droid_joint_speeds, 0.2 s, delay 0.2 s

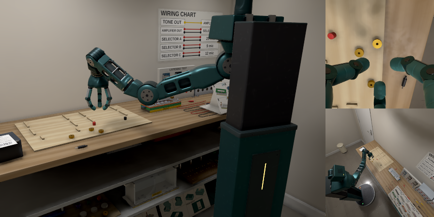R joints -61 61 68 -40 -109 -129, 416 460 144, 0 1 -100, -98 19 0, 36, tips 0 -26 153, 23 13 153, -23 13 153. Torso joints 595. Base. Camera -800 611 503, 89 -34 -29, -35 -94 2

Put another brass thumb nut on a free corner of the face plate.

[0.01, -0.20, -0.20, 0.02, 0.26, 0.24, 0.76, 0.000, 0.000, 0.000, 0.000, 0.000, 0.000, 0.000, 0.000, 0.000, 0.000, 0.000, 0.000, 0.00]
